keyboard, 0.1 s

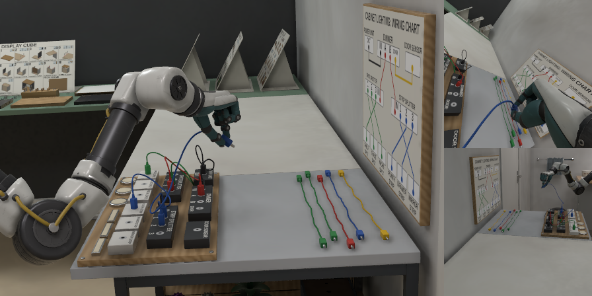R -15 308 1264, 30 89 33, 49 -44 75, 1, tips 15 35 124, 16 58 126, 7 45 63, -10 42 56, -22 42 51. Base. Camera 1363, -1 25 97, 100 6 0

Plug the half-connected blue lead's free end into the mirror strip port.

> a27 f2 s3 i1 q1 j5 x1
